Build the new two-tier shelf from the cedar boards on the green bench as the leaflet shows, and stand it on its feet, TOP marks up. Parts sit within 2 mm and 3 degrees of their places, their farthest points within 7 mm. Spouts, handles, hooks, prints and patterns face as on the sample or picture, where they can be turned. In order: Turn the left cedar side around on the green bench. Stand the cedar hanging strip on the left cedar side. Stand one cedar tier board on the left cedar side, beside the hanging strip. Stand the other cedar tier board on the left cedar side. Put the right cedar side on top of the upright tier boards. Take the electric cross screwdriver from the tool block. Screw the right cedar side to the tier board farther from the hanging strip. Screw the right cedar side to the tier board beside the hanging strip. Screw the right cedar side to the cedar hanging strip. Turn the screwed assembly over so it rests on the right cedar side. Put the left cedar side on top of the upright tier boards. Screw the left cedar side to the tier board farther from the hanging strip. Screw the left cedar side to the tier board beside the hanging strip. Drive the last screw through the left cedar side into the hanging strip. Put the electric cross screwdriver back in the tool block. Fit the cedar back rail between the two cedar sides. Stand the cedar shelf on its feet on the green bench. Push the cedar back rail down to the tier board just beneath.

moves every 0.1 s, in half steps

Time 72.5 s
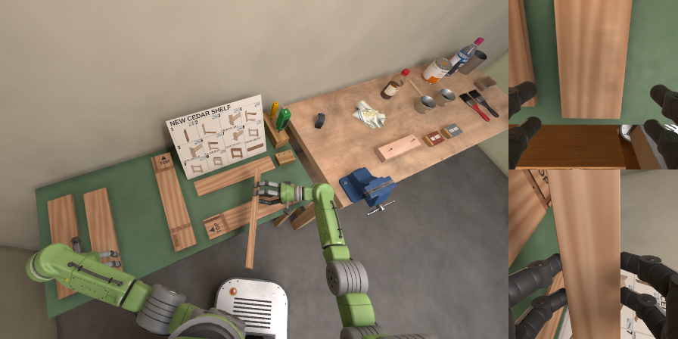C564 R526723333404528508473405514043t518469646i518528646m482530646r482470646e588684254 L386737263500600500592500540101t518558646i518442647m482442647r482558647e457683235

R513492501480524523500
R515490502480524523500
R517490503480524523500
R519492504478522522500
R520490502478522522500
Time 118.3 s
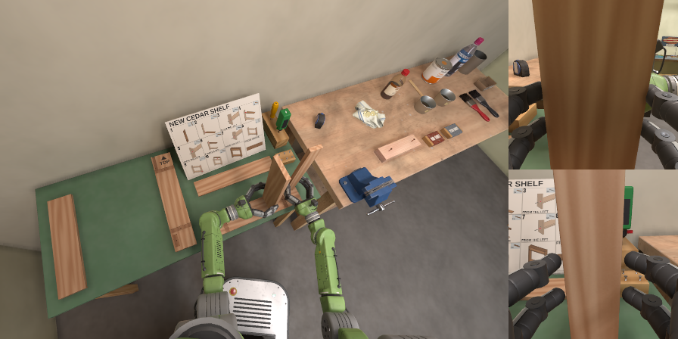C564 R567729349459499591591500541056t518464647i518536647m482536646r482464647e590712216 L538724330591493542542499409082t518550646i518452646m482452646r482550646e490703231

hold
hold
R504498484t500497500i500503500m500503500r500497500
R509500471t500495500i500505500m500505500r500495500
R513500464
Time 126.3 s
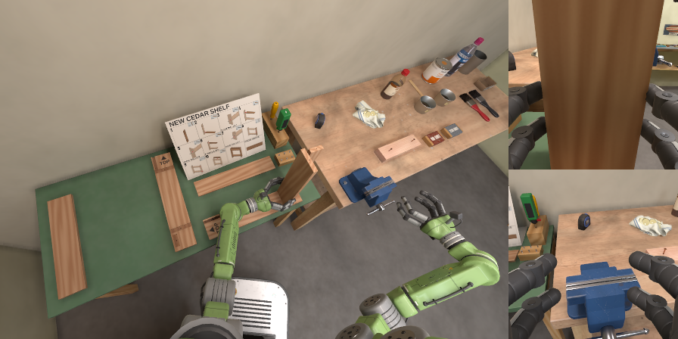C564 R661683318473534590596500529064t518460647i518540647m482540646r482460647e617695228 L558729339591500541541499409083t519551646i518451647m482451647r482550647e493703241

Lt500493500i499513500m499513500r499486500
Lt500494500i499510500m499510500r499488500
Lt500495500i500507500m499508500r499490500
Lt500496500i500506500m499506500r499492500
Lt500497500i500505500m499505500r499493500
Li500504500m499504500r499494500
Lt500498500m499504500r499494500
Li500503500r499494500
Lr499495500
Lm499504500r499495500
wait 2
L497500496t500499500i500502500m500502500r500498500
Lt500501500i500501500m500501500r500500501
Li500499500m500499500r500501500
Lt500502500i500498500m500498500r500502500
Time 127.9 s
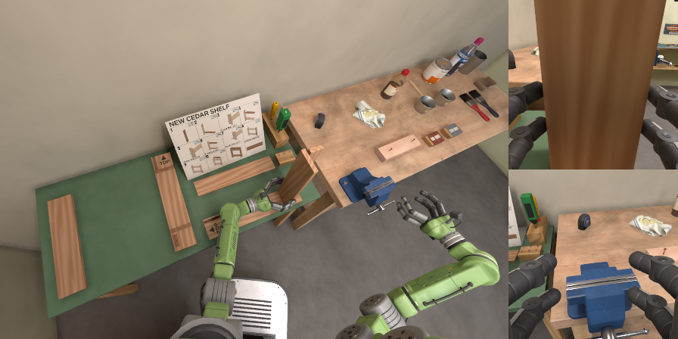C564 R661683318473534590596500529064t518460647i518540647m482540646r482460647e617695228 L558729338591500541541499409088t519554646i518449647m482449647r482553647e493703241

Lt500502500i500497500m500497500r500502500
L498498499t500503500i500497500m500497500r500503500
Li500496500m500496500
hold
hold
hold
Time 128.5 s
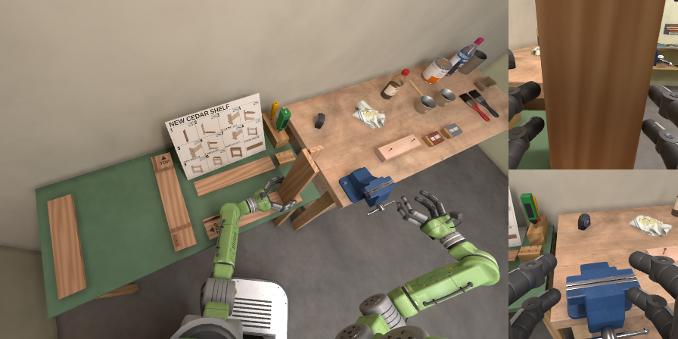C564 R661683318473534590596500529064t518460647i518540647m482540646r482460647e617695228 L558729339591500541541499409095t519556646i518445647m482445647r482556647e493703241

Li500499500
hold
Lt500499501
hold
hold
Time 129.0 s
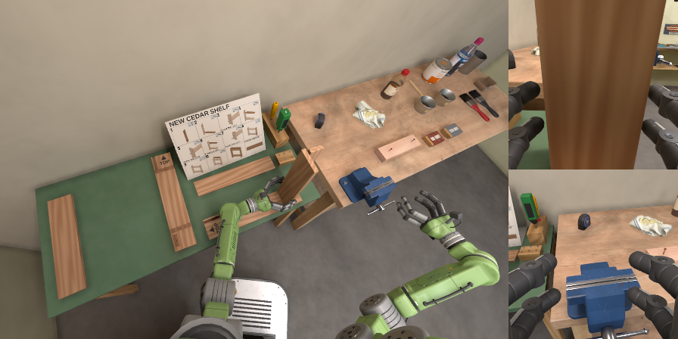C564 R661683318473534590596500529064t518460647i518540647m482540646r482460647e617695228 L558729339591500541541499409096t519556647i518444647m482444647r482556647e493703241

L484498491t500505500i500495500m500495500r500505500
L469496485
L462496481
L461498480r500501500
L462496481
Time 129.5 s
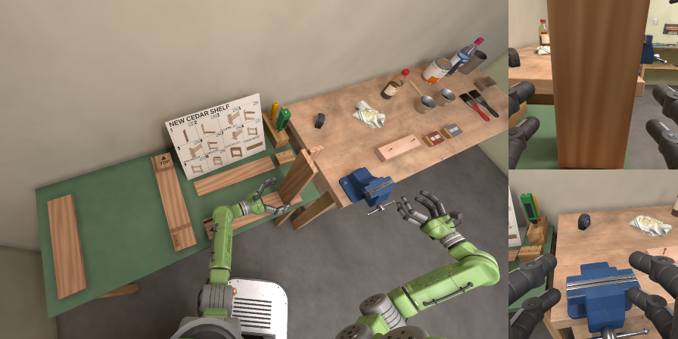C564 R661682318473534590596500529064t518460647i518540647m482540646r482460647e617695228 L550729335591501541541499409105t519561647i518440647m482440647r482560647e492703237

L467496486
L480498491
hold
hold
hold
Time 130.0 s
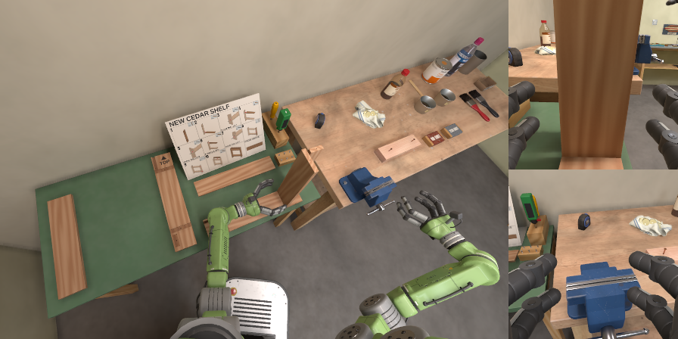C564 R661683318473534590596500529064t518460647i518540647m482540646r482460647e617695228 L547728333591500541541499409105t519561647i518440647m482440647r482560647e491703235

hold
hold
hold
hold
L475504500497496501500t500498500i500502500m500502500r500498500
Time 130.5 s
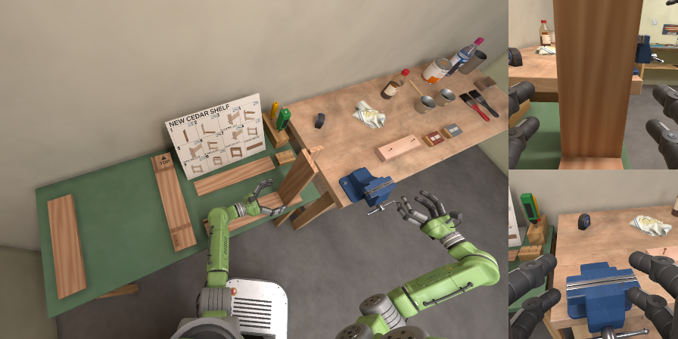C564 R661682318473534590596500529064t518460647i518540647m482540646r482460647e617695228 L547729333591500541541499409105t519561647i518440647m482440647r482560647e491703235

L448510503493494501500t500493500i500508501m500508501r500492501
L422514504487490502500t500498500i500501500m500501500r500498500
L406516504483488502500t500493501i500510501m500510501r500490501
L397516504480488503500t500502499i500497499m500497499r500503499
L393514502479490504500t500502499
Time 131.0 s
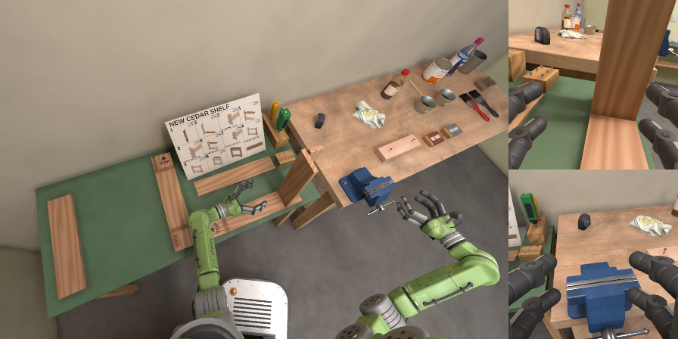C564 R661682318473534590596500529064t518460647i518540647m482540646r482460647e617695228 L523733335587509549550487414094t519556647i518445647m482446647r482554647e488702234

Re500502500 L392510501478488506500t500504499i500495499e482484511
L393508499477488508500
L393506499476488510500r500501500
L393504499476490510500
L391502498475490511500
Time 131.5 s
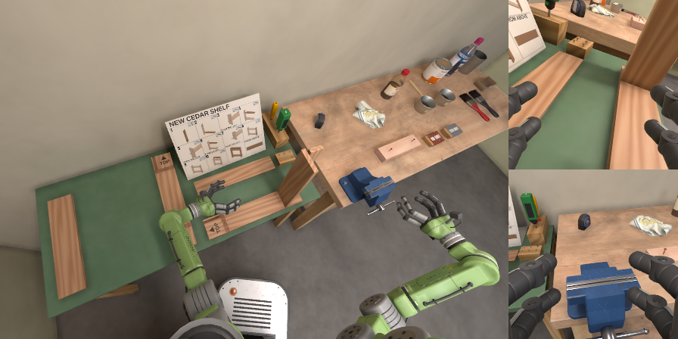C564 R661682318473534590596500529064t518460647i518540647m482540646r482460647e617695228 L497736335581524553558475423100t519558646i518442647m482442646r482559646e483699237

L391500498474488513500
L392500497473486515500
L393500495471486516500
L393498495471486516500
L391496494472486517500
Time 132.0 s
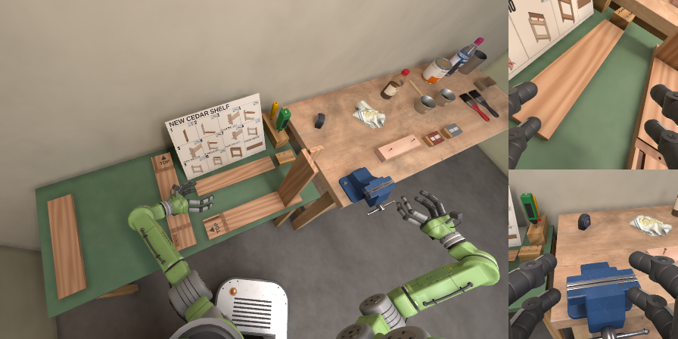C564 R660682318473534590596500529064t518460647i518540647m482540646r482460647e617695228 L465737334569549554572465440100t519558646i518442647m482442646r482559646e473693243

L393496490472484517500
L394496489471482518500
L397496488471482518500
L398496486471482518500
L400496483472482517500
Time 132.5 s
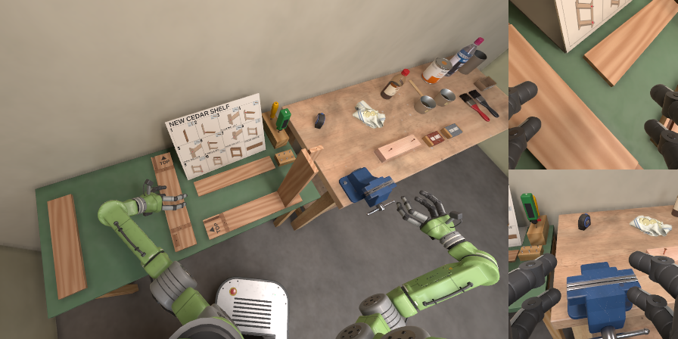C564 R660682318473534590596500529064t518460647i518540647m482540646r482460647e617695228 L437737331552571548585463462100t519558646i518442647m482442646r482559646e462686249

L402496482472480517500
L406498479471480518500
L407498478471480518500
L409498474473480519500
L411498471473482519500
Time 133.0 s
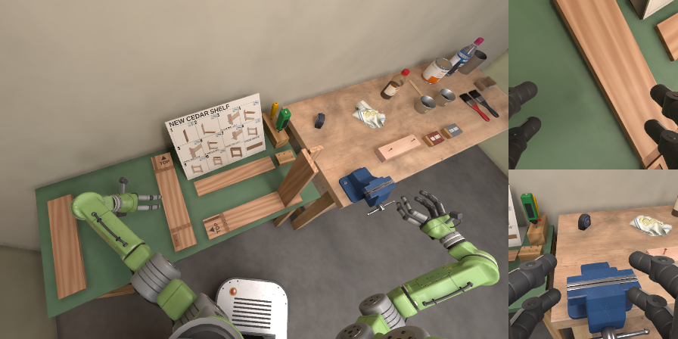C564 R660682318473534590596500529064t518460647i518540647m482540646r482460647e617695228 L411737325532588535595470487100t519558646i518442647m482442646r482559646e452678254

L412498469473482519500
L413500467472482521500
L418502463472484521500
L421502460472484521500e471484518
Re500496500 L422502459472486521500e471488518
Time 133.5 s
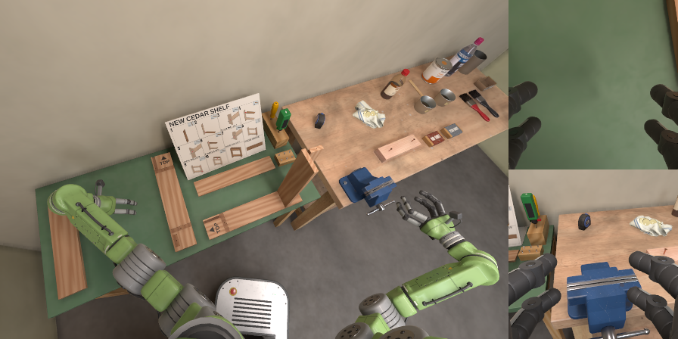C564 R660683318473534590596500529064t518460647i518540647m482540646r482460647e617695228 L387738314512598514599487508100t519558646i518442647m482442646r482559646e442672259

L427502459472488521500
L442498465479492518500
L460502473483494514500
L481500485
L496498495
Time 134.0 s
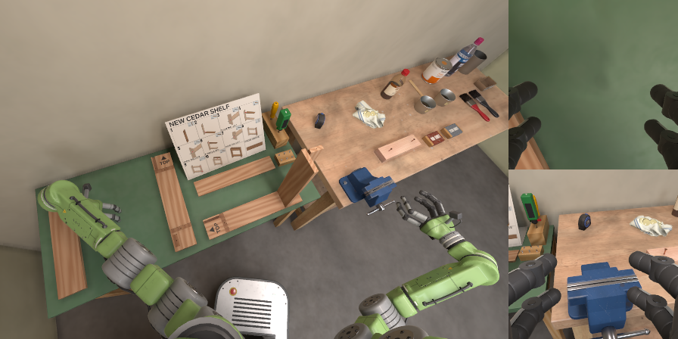C564 R660682318473534590596500529064t518460647i518540647m482540646r482460647e617695228 L375739307501600500599499515100t519558646i518442647m482442646r482559646e437669262

hold
hold
hold
hold
L504500497
hold
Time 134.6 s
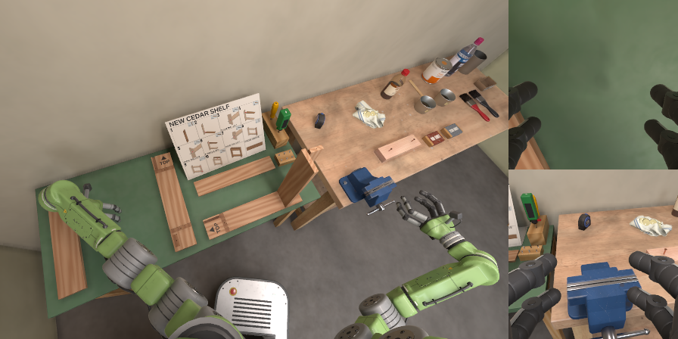C564 R660682318473534590596500529064t518460647i518540647m482540646r482460647e617695228 L375739307501600500599499515100t519558646i518442647m482442646r482559646e437669262

L504498497
hold
hold
hold
B501500505
L501498498 B503501518
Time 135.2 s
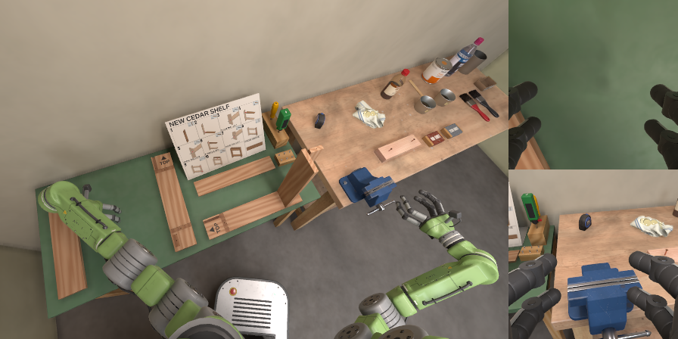C564 R659682319472534590595500530064t518460647i518540647m482540646r482460647e617695228 L375739306501600500599499516100t519558646i518442647m482442646r482559646e437669262

B506503536
B509505551
L497502501500500500500 B511506561
B512506563
B511505557
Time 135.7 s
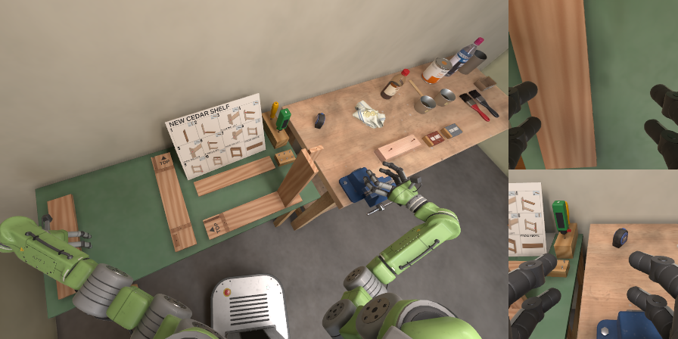C564 R629682347454534582588500548064t518460647i518540647m482540646r482460647e607695247 L353739276501600500594500535100t519558646i518442647m482442646r482559646e425669247

R502498494500500500500 B508504545
B505502529
hold
hold
hold
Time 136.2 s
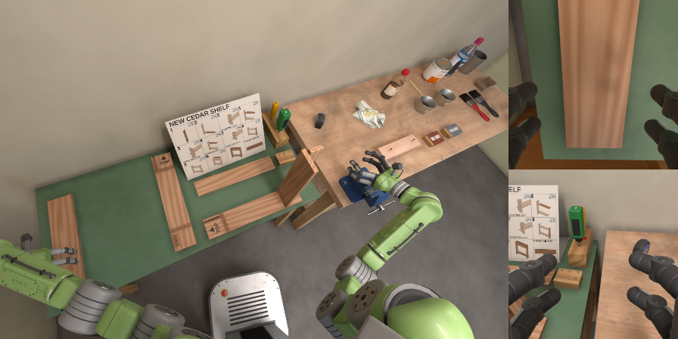C564 R619682354449534579584500554064t518460647i518540647m482540646r482460647e602695255 L348739265500600500591500542100t519558646i518442647m482442646r482559646e420669238

R501500501
R499500501
hold
hold
hold
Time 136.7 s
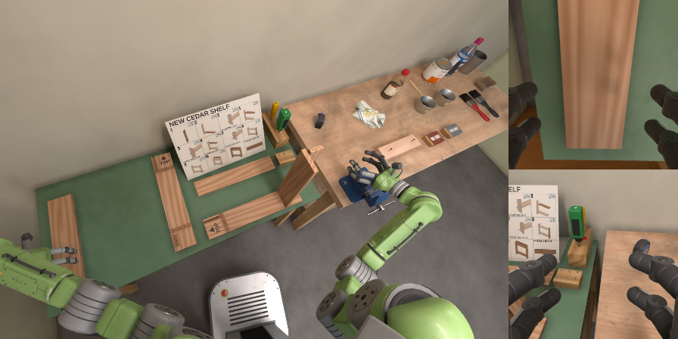C564 R618682354449534579584500554064t518460647i518540647m482540646r482460647e602695255 L348739265501600500591500542100t519558646i518442647m482442646r482559646e420669239

hold
L504514499
L506532500
L507548501
L506552503501500501500
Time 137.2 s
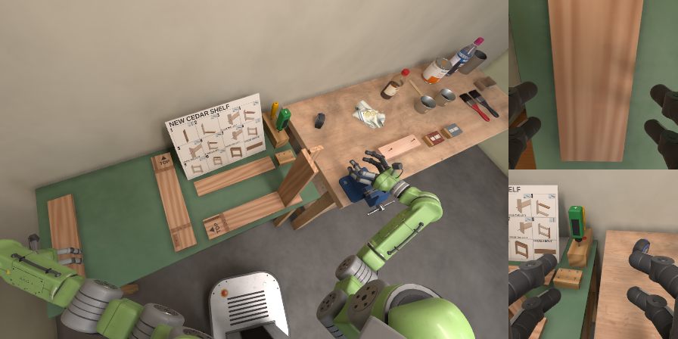C564 R619682354449534579584500554064t518460647i518540647m482540646r482460647e602695255 L349745265501600500591500542100t519558646i518442647m482442646r482559646e420671239

L504546501
L501534499
L503524497
L503520497
L501512499
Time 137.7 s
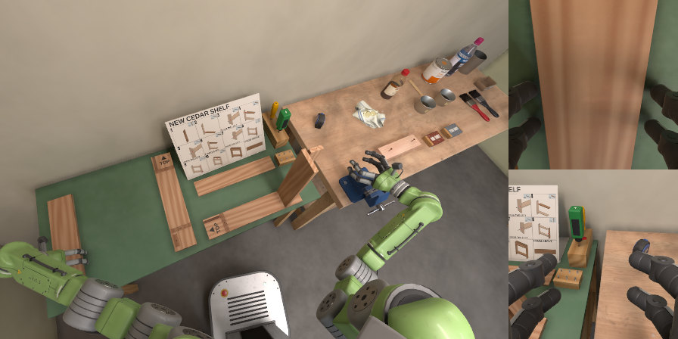C564 R619682354449534579584500554064t518460647i518540647m482540646r482460647e602695255 L349755265500600500591500542100t519558646i518442647m482442646r482559646e419674239

hold
hold
hold
Lt500494500i500505500m500506500r500494500
hold
Li500505500m500506500r500494500
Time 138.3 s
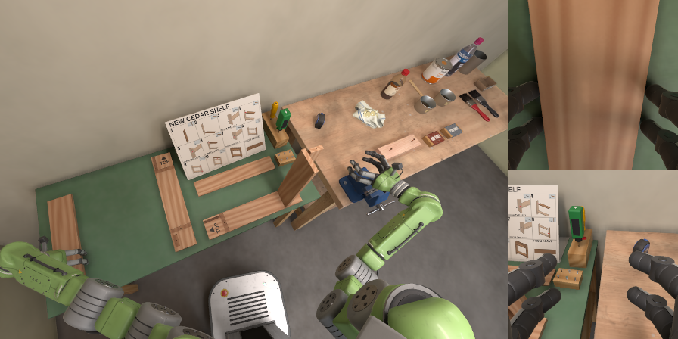C564 R619682354449534579584500554064t518460647i518540647m482540646r482460647e602695255 L349756266500600500591500542093t519554646i518445646m482445646r482555646e419674239

Li500505500m500506500r500494500
Li500505500m500506500r500494500
Lt500498500i500505500m500506500r500494500
Lt500497500i500501500m500500501r500499500
Lt500496500
Lt500496501i500509501m500509501r500491501
Lt500484500i500527498m500529497r500473498
Lt500473497i500543492m500544491r500458492
Lt500469495i500547489m500547488r500453489
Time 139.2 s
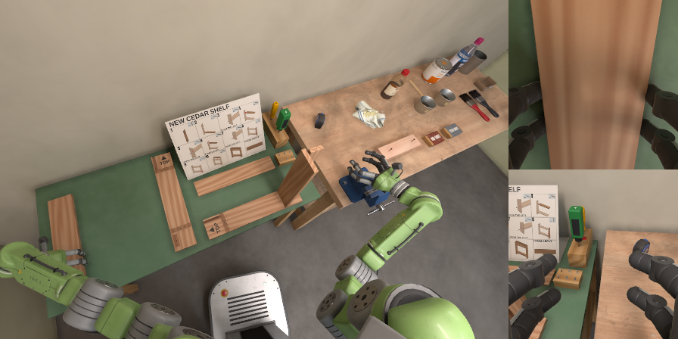C564 R618682354449534579584500554064t518460647i518540647m482540646r482460647e602695255 L349756266500600500591500542083t519550647i518451646m482451647r482550646e419674239

Lm500546489
Li500545490
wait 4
L501484499
L501462499
L504434501503500500500
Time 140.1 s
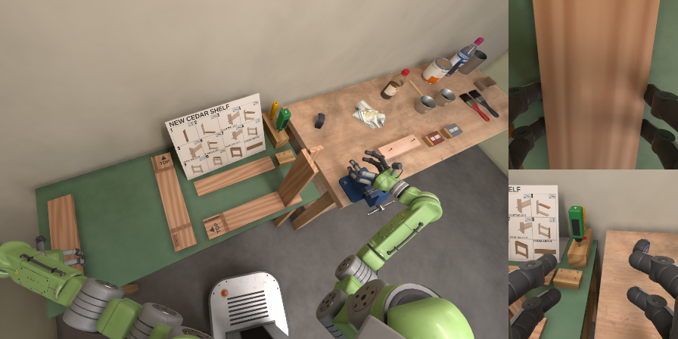C564 R618682354449534579584500554064t518460647i518540647m482540646r482460647e602695255 L349751266500600500591500542082t519549646i518451646m482451646r482550646e420673239

L511414509507502499500
L520420520516504496500
L531450534526506492500
L538476544534506489500
L541484550537506489500
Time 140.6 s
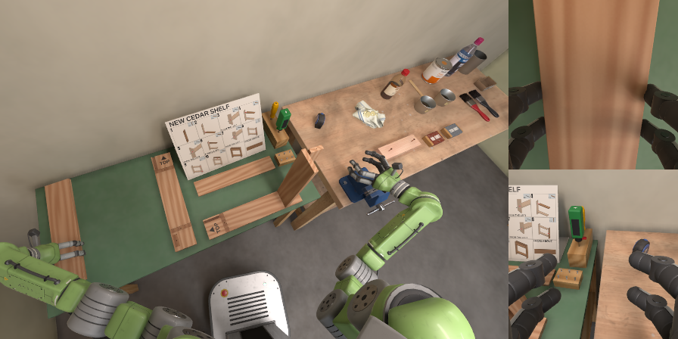C564 R619682354449534579584500554064t518460647i518540647m482540646r482460647e602695255 L356738274507598519592486537082t519549646i518451646m482451646r482550646e424671237

L541482550538506488500e517516486
L542480548538506488500
L543476547538504488500
L545474548538502488500
L546474547538502488500
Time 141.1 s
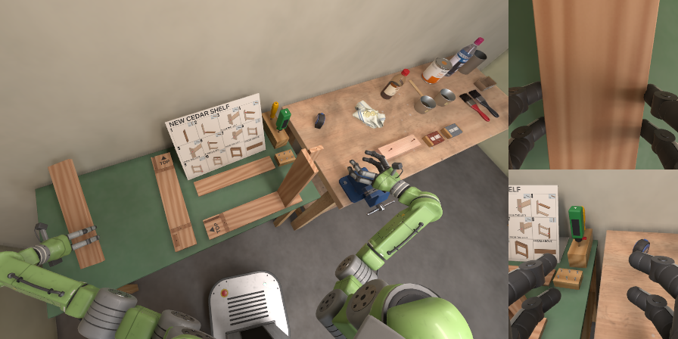C564 R618682354449534579584500554064t518460647i518540647m482540646r482460647e602695256 L366733287517587546591468527082t519549646i518451646m482451646r482550646e429674234

L546472547538502488500
L548470546538502485500
L549470544537502483500
L552470541537504483500
L556472540537504483500
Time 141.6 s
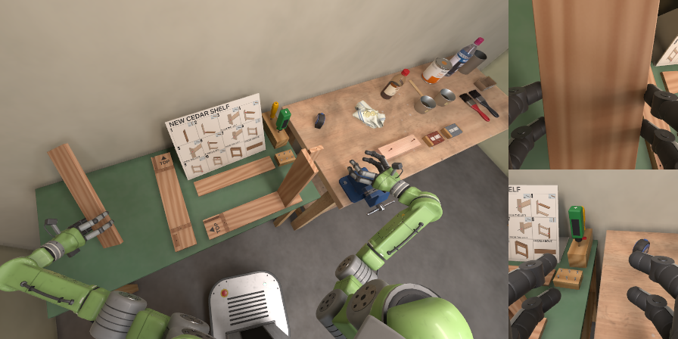C564 R618682354449534579584500554064t518460647i518540647m482540646r482460647e602695256 L381725302530562572585448509082t519549646i518451646m482451646r482550646e434677232

L560472539534506483500
L565472537534506483500
L570474535534508483500
L576476532534512483500
L583478528533516485500
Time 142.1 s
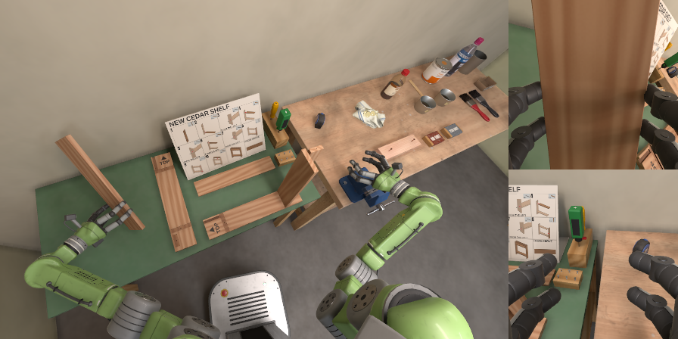C564 R619682354449534579584500554064t518460647i518540647m482540646r482460647e602695256 L400718312544533583576436486082t519549646i518451646m482451646r482550646e442682231

L592482525534516486500
L599486521531518489500
L603490516531520492500
L605494512530522496500
L606498508528524500500
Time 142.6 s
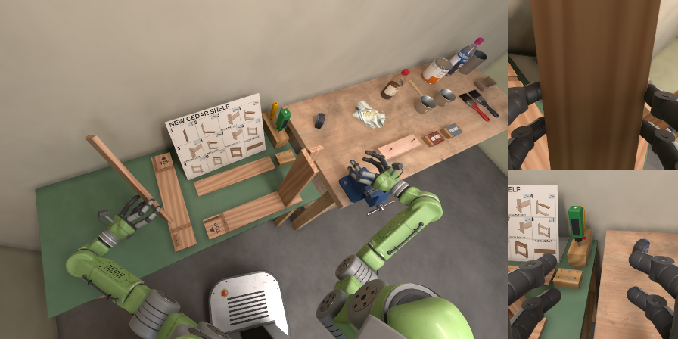C564 R619682354449534579584500554064t518460647i518540647m482540646r482460647e602695256 L427714317560507580566438456082t519549646i518451646m482451646r482550646e453687231

L607500504528524503500
L606500499528522506500
L606502494528522509500
L605504490528524512500
L603506485530524513500
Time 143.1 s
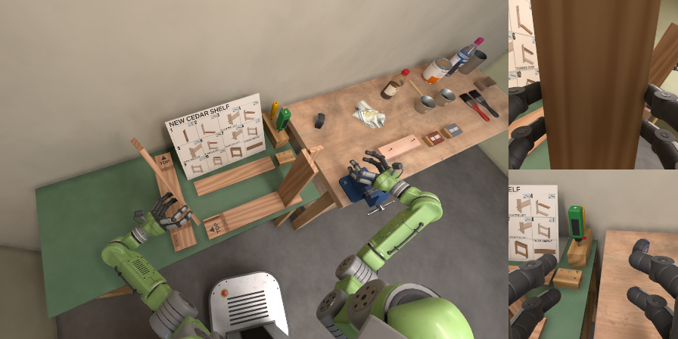C564 R619683354449534579584500554064t518460647i518540647m482540646r482460647e602695256 L453715317573495568559455433082t519549646i518451646m482451646r482550646e464692230

L599506484528522514500
L595508480528520514500
L591508475530520516500
L585508472531520514500
L581506471531520514500
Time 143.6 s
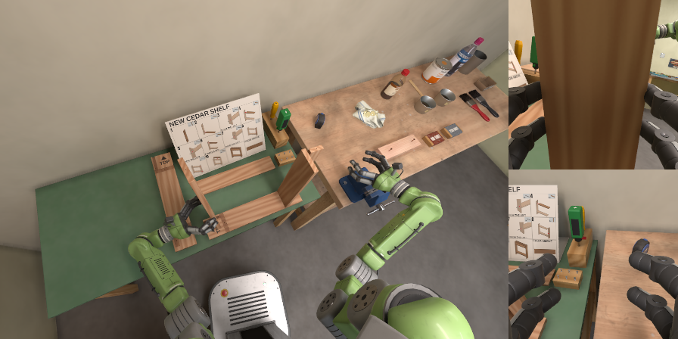C564 R619683354449534579584500554064t518460647i518540647m482540646r482460647e602695256 L478716311585489551549482415082t519549646i518451646m482451646r482550646e473695226

L570514474527516513500
L552528479520512511500
L531536486511508506500
L513534493506506503500
L503524497
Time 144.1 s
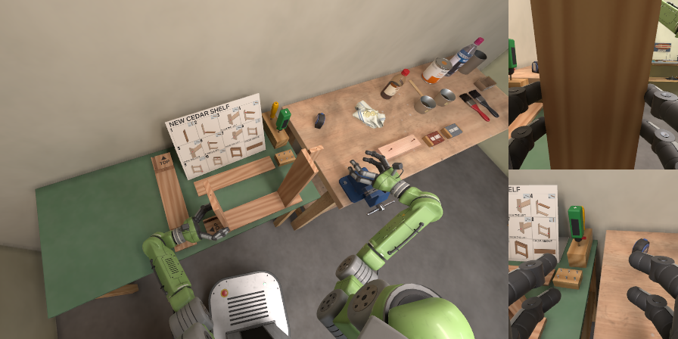C564 R619683354449534579584500554064t518460647i518540647m482540646r482460647e602695256 L490724306591489540540500409082t519549646i518451646m482451646r482550646e475698225

L499510499500500500500
hold
hold
hold
hold
hold
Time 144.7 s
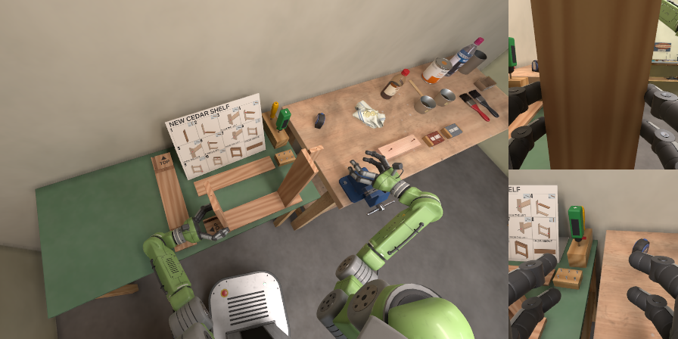C564 R619683354449534579584500554064t518460647i518540647m482540646r482460647e602695256 L490725306591489540541500409082t519549646i518451646m482451646r482550646e475698226

L497498497
hold
L497498497
hold
hold
L500504500500500503500
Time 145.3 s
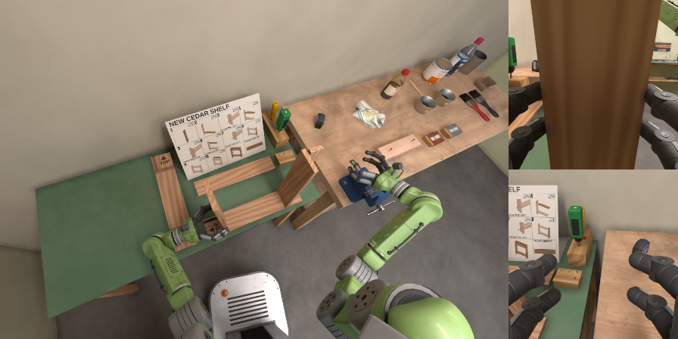C564 R619683354449534579584500554064t518460647i518540647m482540646r482460647e602695256 L490725306591489540541500409082t519549646i518451646m482451646r482550646e475698226

L500508503
L500510506499500504500
L500510506499500504500
L499504501500500503500
L499500499
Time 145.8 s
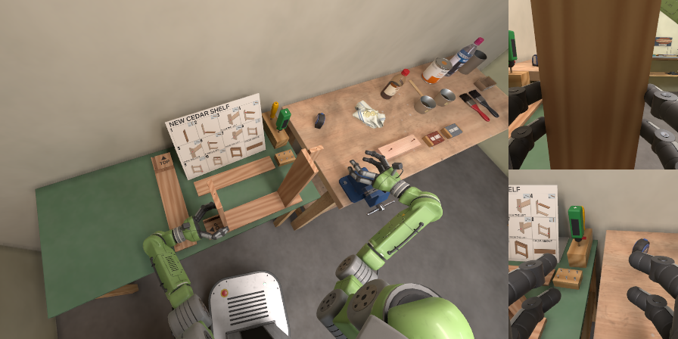C564 R619683354449534579584500554064t518460647i518540647m482540646r482460647e602695256 L490728308591492540541500409082t519549646i518451646m482451646r482550646e474698227

hold
hold
L500498500
L500500500
L500502500500502500500
L501502499
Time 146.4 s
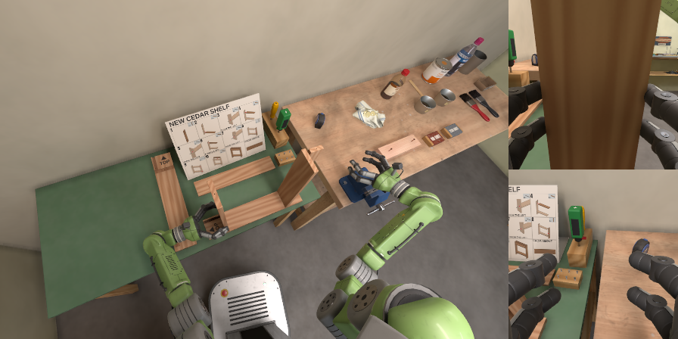C564 R619683354449534579584500554064t518460647i518540647m482540646r482460647e602695256 L490728308591492540540500408082t519549646i518451646m482451646r482550646e474699228

L500500497500500503500
hold
L500498497500500500500
hold
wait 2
L501498499
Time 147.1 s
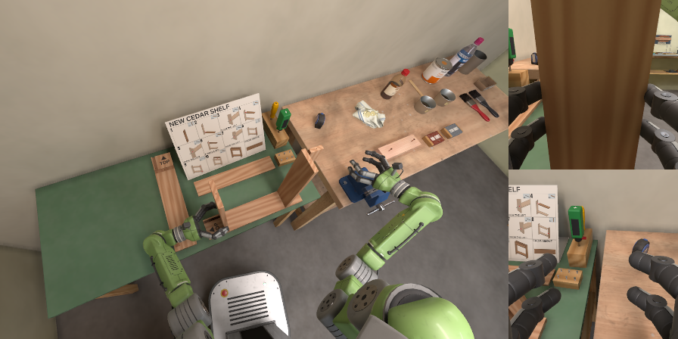C564 R619683354449534579584500554064t518460647i518540647m482540646r482460647e602695256 L490728308591493540540500408082t519549646i518451646m482451646r482550646e474699228

L501498499499500501500
L501500499
L501500499500500503500
L503500500500500503500
hold
